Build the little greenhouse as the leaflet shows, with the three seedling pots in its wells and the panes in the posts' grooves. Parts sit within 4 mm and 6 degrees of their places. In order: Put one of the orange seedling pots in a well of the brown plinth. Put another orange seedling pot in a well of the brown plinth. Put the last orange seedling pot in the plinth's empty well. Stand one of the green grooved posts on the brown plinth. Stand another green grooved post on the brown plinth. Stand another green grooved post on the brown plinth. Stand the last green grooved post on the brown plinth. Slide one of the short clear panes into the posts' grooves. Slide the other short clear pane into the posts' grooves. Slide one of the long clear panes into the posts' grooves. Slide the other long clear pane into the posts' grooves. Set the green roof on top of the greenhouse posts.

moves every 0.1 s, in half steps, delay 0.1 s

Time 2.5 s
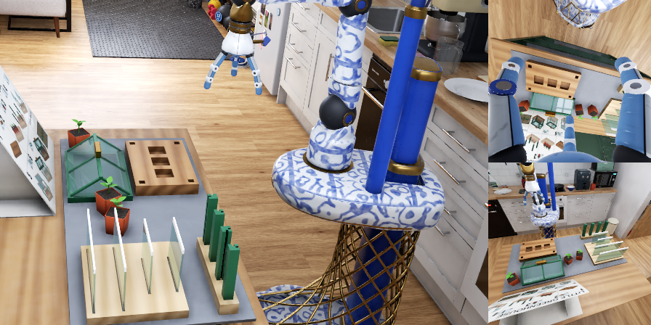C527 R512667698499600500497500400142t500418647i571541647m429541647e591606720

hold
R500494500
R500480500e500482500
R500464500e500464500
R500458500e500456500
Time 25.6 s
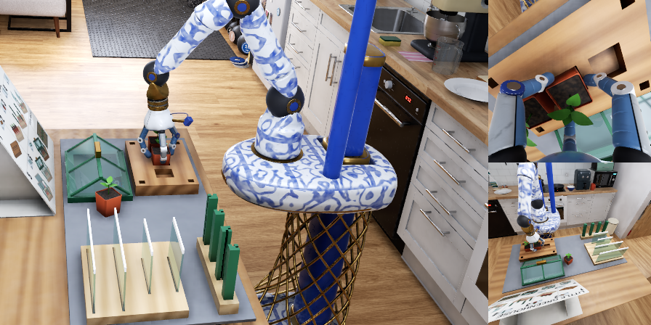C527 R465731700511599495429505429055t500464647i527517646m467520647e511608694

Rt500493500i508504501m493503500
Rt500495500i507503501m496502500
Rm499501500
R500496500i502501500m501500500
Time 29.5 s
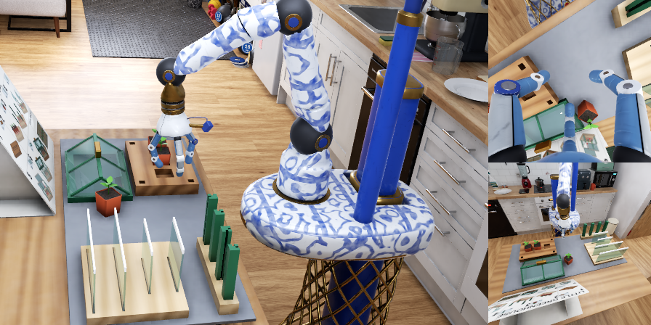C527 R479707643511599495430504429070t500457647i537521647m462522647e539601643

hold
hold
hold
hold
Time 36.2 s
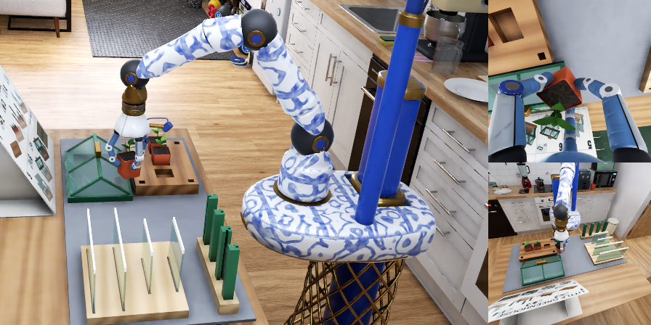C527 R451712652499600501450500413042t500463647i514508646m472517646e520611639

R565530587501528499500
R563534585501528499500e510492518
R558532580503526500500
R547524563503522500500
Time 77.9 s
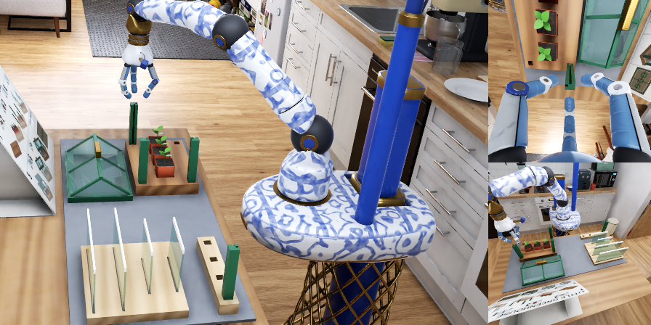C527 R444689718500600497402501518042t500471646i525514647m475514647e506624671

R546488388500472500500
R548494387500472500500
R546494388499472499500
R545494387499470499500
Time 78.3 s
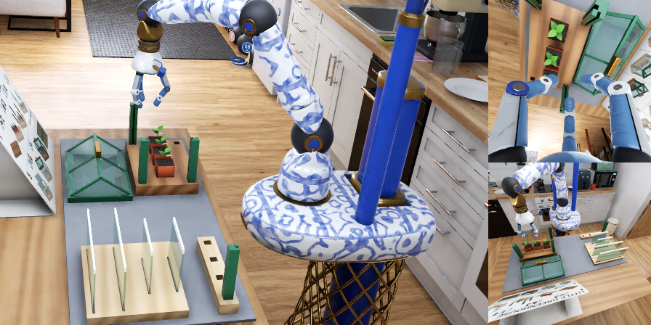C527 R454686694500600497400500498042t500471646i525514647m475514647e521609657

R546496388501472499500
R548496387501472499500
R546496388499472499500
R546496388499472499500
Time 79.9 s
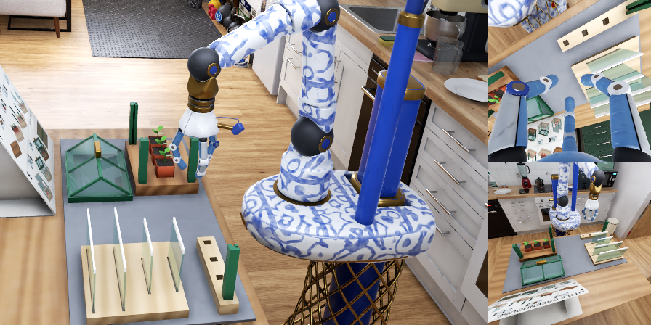C527 R493684597500600500434500425042t500471646i525514647m475514647e556597644

R545508389497472500500
R545510389497472500500
R545514389499472499500
R543520391499474499500
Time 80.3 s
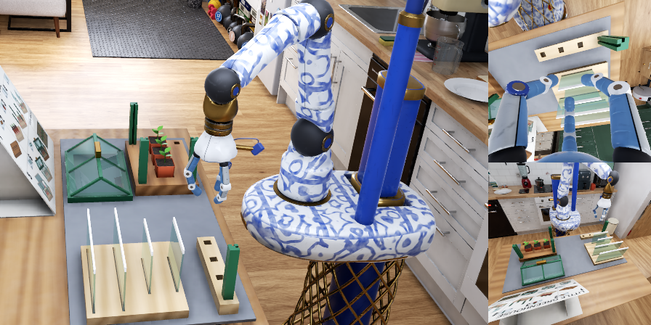C527 R503686573500600500452500413042t500471646i525514647m475514647e551599635

R542530395497474500500
R538538405499476501500e483526435
R525542435499484501500e490522448
R514542463497492500500
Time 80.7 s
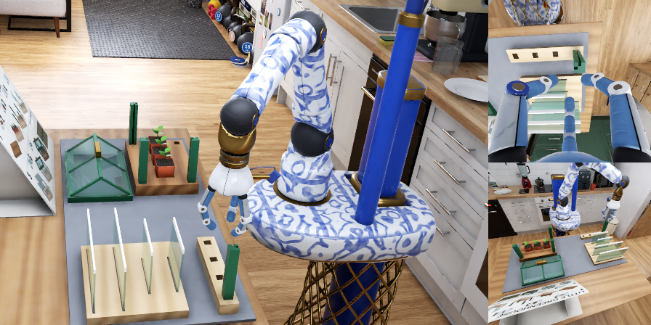C527 R512694550500600501469501405042t500471646i525514647m475514647e545605619

R504526487
hold
hold
hold
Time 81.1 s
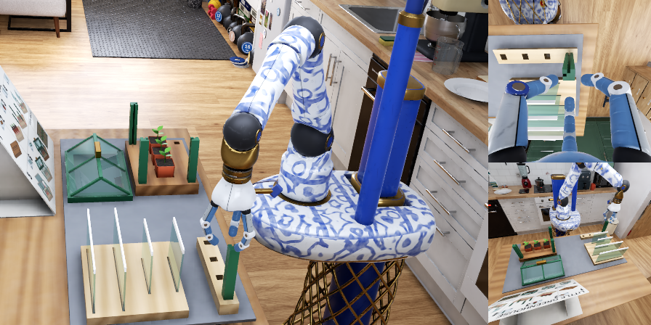C527 R513697548500600500470500405042t500471646i525514647m475514647e545606617

R499522501500498500500
R499548501
R497566500500498500500
R497572500t500502500i498499500m502499500
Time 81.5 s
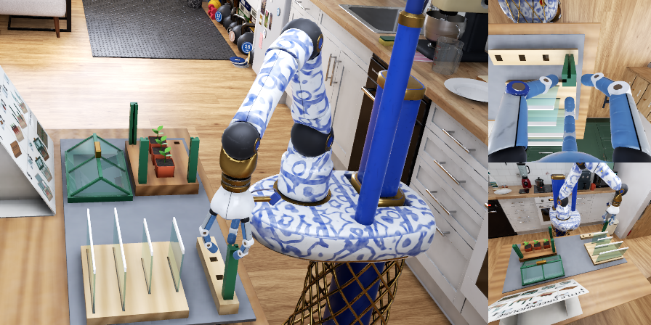C527 R512704548500600500471500404042t500471646i525514647m475514647e544607616

R499558501i496498499m503498499
R500540500499498501500t500505498i492496497m508496497
R500518500t500501500i499499500m501500500
Rt500503499i496498499m504498499
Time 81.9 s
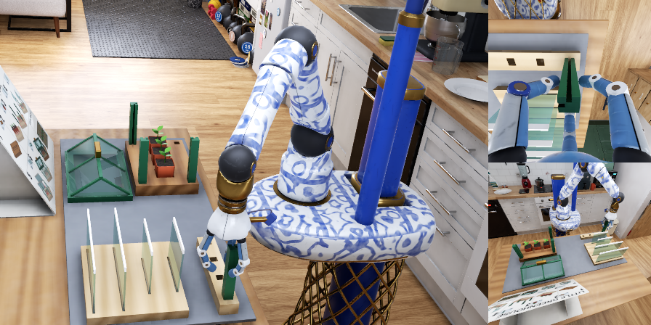C527 R512715548500600500472500404032t500475645i520512645m480512645e541610612

R500500503t500499502i503502502m497502502
Rt500500501i500500501m500500501
Rt500503501i498499501m502499501
Rt500505500i496498500
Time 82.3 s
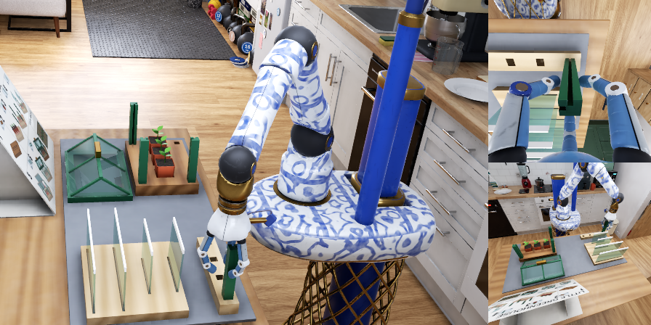C527 R512716549499600500473500404034t500475647i521512647m479512646e541610611

Rt500505500i496497500m504497500
Rt500505500i496497500m504497500
Rt500505500i498499500m504497500
Rt500500499i500500499m504498500
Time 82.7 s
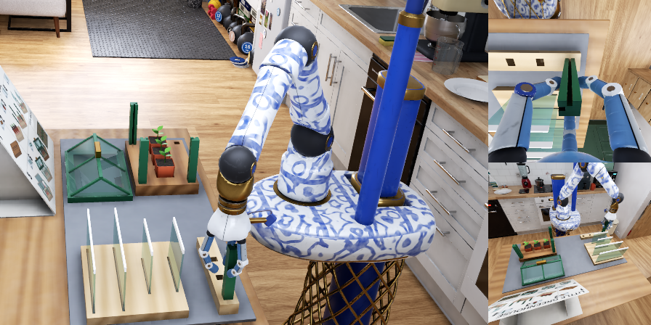C527 R512715549499600500473500404024t500480647i518510647m483509647e541610612

Rt500499499i500500499m504498500
Rm504498500
Ri500499500m504498500
Rm505497500
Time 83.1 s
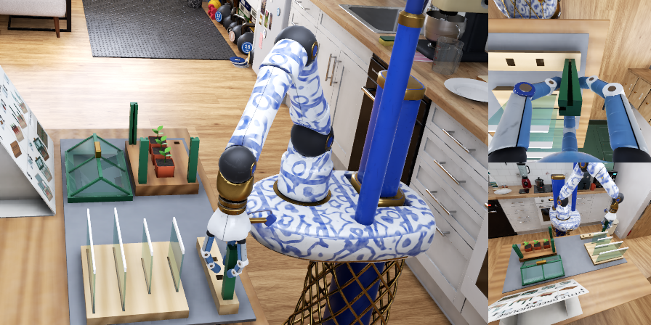C527 R512716549499600500473500404022t500479646i518511647m488507647e541610612

Rm505497500
Rm505497500
Rm505497500
Rt500501500i498498499m502499499
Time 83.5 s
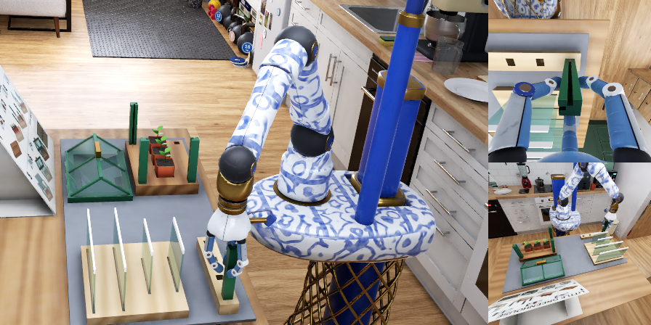C527 R512715549499600500473500404018t500479646i518511647m493504647e541610612

Rt500505498i493496497m505497496
Rt500508497i489494495m508495494
Rt500508496i490493495m508495494
Rt500508497
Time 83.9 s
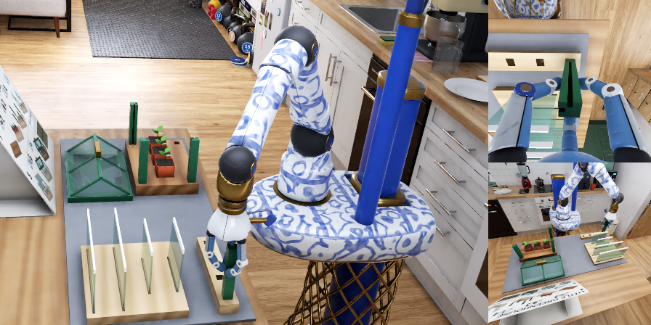C527 R512716549499600500473500404011t500481646i515511646m498501644e541610612

Rt500505498i496494498m502499499
hold
hold
R501478499i495493497
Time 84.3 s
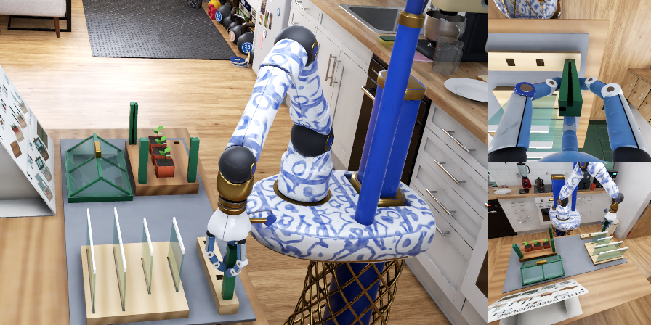C527 R512716549499600500473500404011t500481646i516511646m498501644e541610612

R503450500
R501420504500502500500
R499400510500504500500
R494400531500516500500t500506497i494493496m503498498
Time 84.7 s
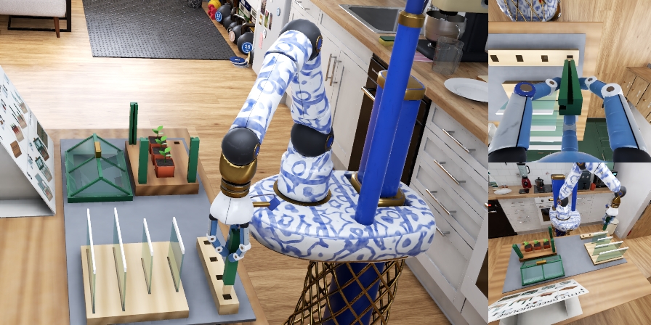C527 R512703549499600499472499404011t500481646i516510646m498501644e543607615

R488410558501528499500t500507497i493492495m504498497
R483426585501540499500t500508497i492491495m505497497
R479442601501548499500
R481454608501552499500i493491496m504498498
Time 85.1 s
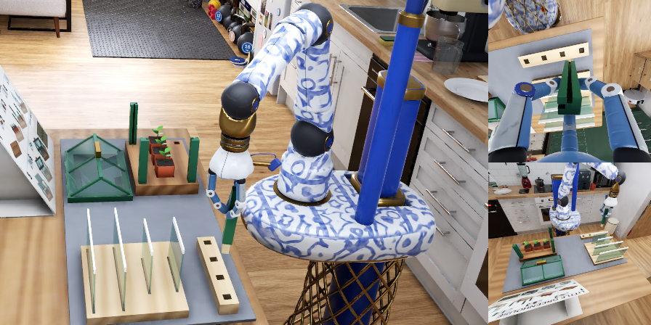C527 R510685563499600499450499413010t500481646i515510646m498501644e550601628

R478462613503554500500
R478468616503556500500
R478474616501556499500
R478478616501556499500
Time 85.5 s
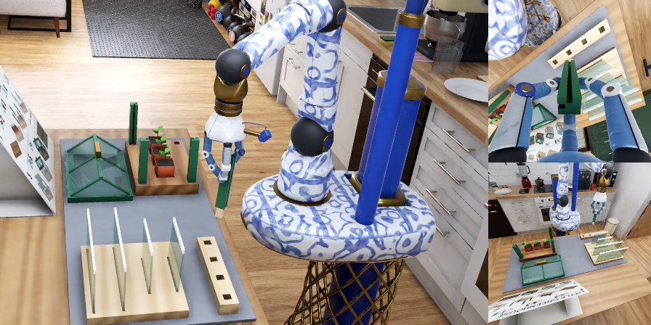C527 R505677587499600499420498440010t500481646i516510646m499501644e559597644

R477480617503556500500
R477482617503556500500
R478484619503558497500
R478486619501558499500
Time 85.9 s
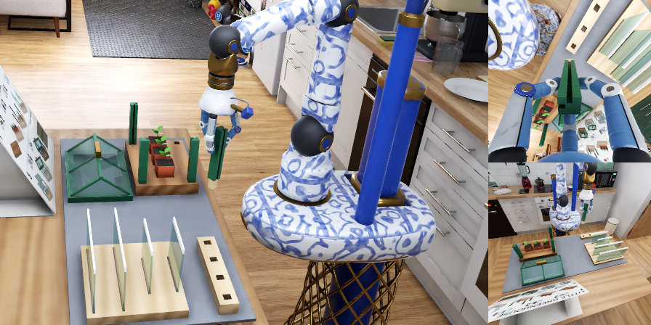C527 R500672616500600499401500483010t500481646i516510646m499501644e570596655

R477488617503558500500
R477490617503558500500t500509496i493490495m503497498
R477492617503558500500
R477492620503558500500
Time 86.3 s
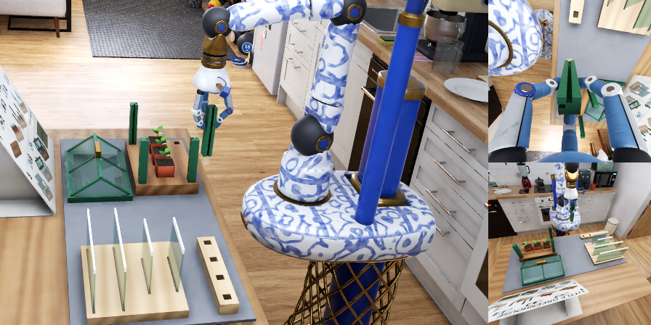C527 R495670641500600498403500526010t500481646i516509646m499500644e574597658

R477494620503558500500
R477496617503556500500
R477498617503556500500
R477502620503558500500
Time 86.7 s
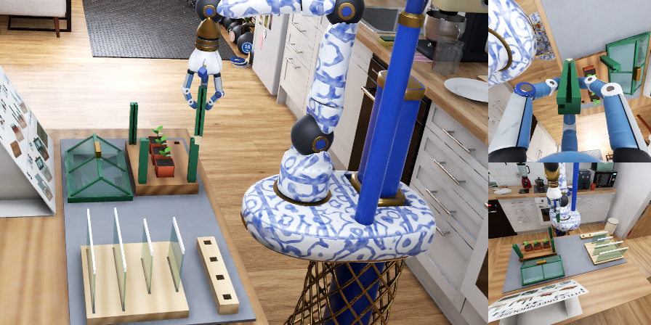C527 R491669664500600499419500559010t500481646i516509646m499500644e572596657

R477506620503558500500t500508496m502498498
R475512619503556500500
R477516617503556500500
R477522617503556500500
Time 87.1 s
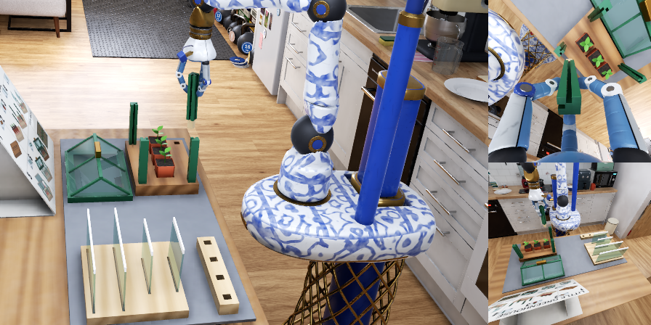C527 R486671689500600499451501587010t500481646i516509646m499500644e561596655

R478528616503556500500
R479538615503554500500e401526512
R479548612503552500500t500509497m501499499
R481562602503548500500
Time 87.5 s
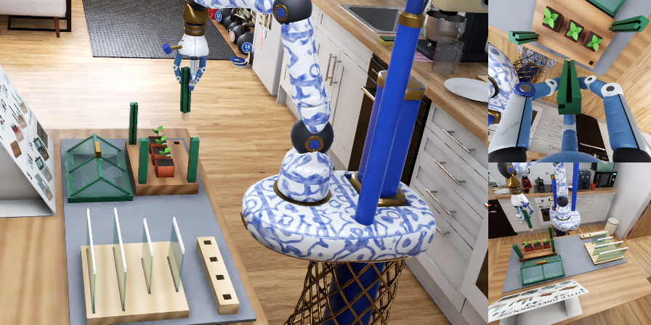C527 R482677713500600499490501599010t500481646i516509646m499500643e541600657

R485574589503542500500
R489588571504534501500
R490594550503524503500
R494584528501514501500
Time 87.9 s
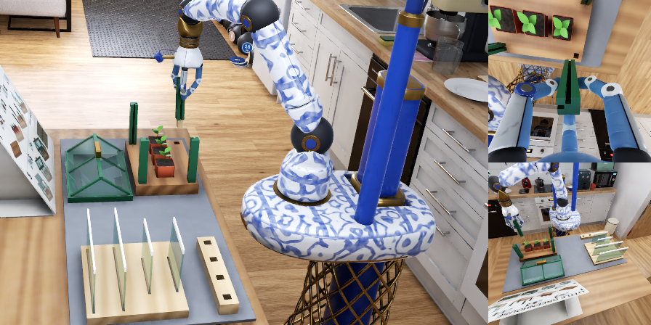C527 R479694731501600499518501598011t500481646i516509646m498501644e523609664

R499562513501506501500
R501534504
hold
hold
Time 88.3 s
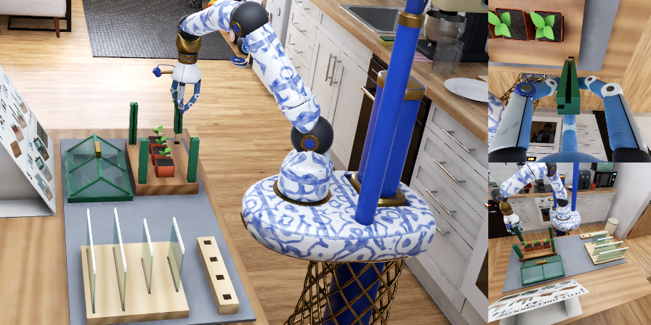C527 R479705733500600499523501597011t500481646i516509646m498501644e517614668

hold
R501500501500506503500
R503502503500512506500
R503502503499512504500t500509496i492490495m501499500
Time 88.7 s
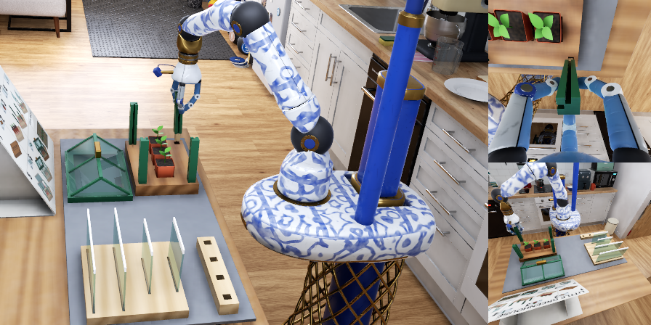C527 R479705734498600499527501596011t500481646i516509646m498501644e518613668

R503502503499508504500
R500504503
R501506501499502501500
R500506500
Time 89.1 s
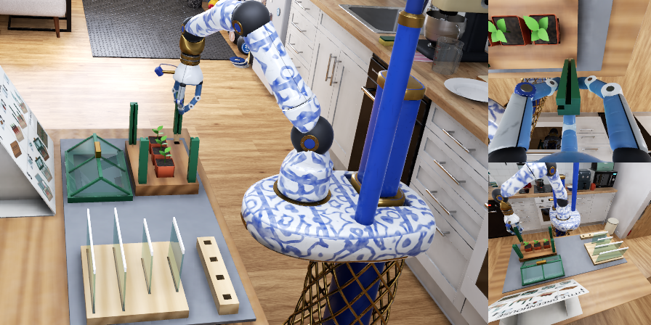C527 R479706734496600499531502595011t500481646i516509646m498501644e518613668

R500506500
hold
hold
hold
R503500500
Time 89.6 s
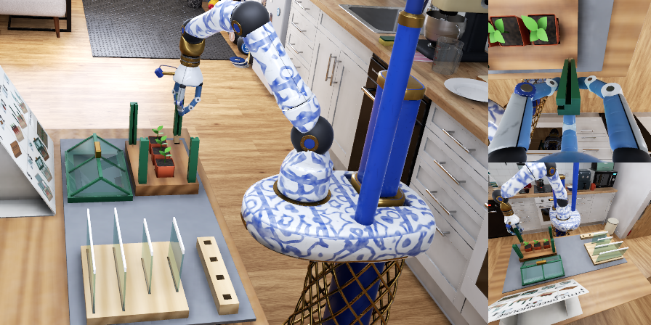C527 R479707734496600498531503595011t500481646i516509646m498501644e517614669

R503502500
R503506500
R501510501
R500520500
